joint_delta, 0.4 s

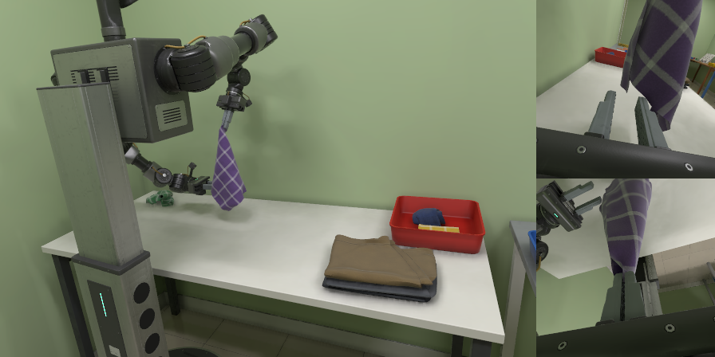R joints 106 4 -116 80 -69 51 -11, 469 -48 406, -50 10 -86, -8 -99 -8, 2. L joints 39 25 -97 62 17 48 49, 471 25 143, 11 -99 0, -99 -11 0, 26. Torso joints 929. Base. Camera -743 -928 636, 83 48 -30, 48 -87 -8

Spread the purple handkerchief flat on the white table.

R500500500500500500500498 L502473503489492484497500 B500500500
